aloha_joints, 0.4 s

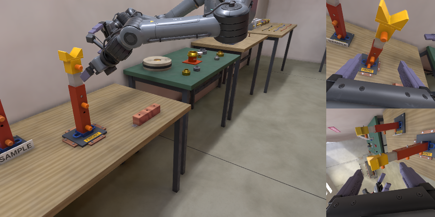R joints 50 15 -54 87 -31 -25 -35, 634 122 413, 57 73 -38, -23 -30 -93, 94. L joints 43 68 -50 89 -38 14 -108, 608 355 345, 58 -58 -57, -60 -78 18, 94. Torso joints 518. Base. Camera 391 1250 629, -5 -89 -45, -100 6 1
[0.758, 1.193, -0.876, 1.558, -0.665, 0.253, -1.891, 1.00, 0.872, 0.266, -0.936, 1.522, -0.538, -0.434, -0.602, 1.00, 0.518, 0.000, 0.000, 0.000]

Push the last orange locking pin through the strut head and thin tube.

done
